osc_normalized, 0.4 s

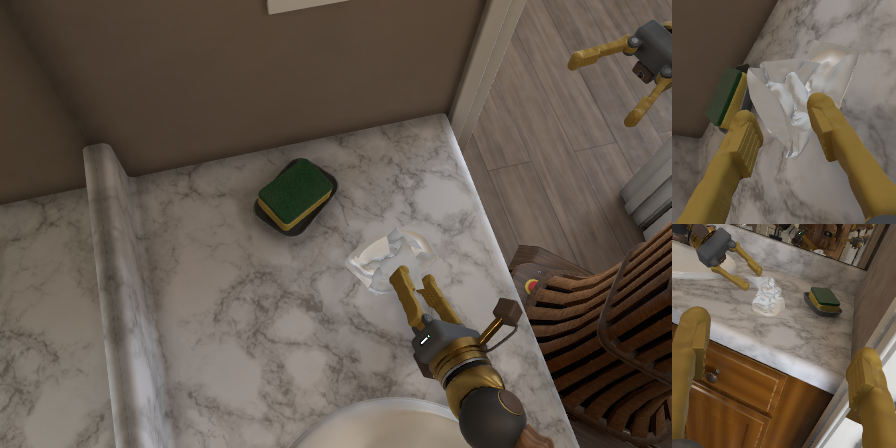R 351 -9 141, 45 89 -8, 89 -45 -1, 100. L 451 354 60, 71 -60 -37, -67 -39 -63, 36. Camera 422 655 841, 19 -38 -91, -86 -50 3

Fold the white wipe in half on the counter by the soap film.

[0.000, 0.000, 0.000, 0.000, 0.000, 0.000, -1.00, 0.000, -0.002, -0.005, 0.009, 0.004, 0.006, 1.00]
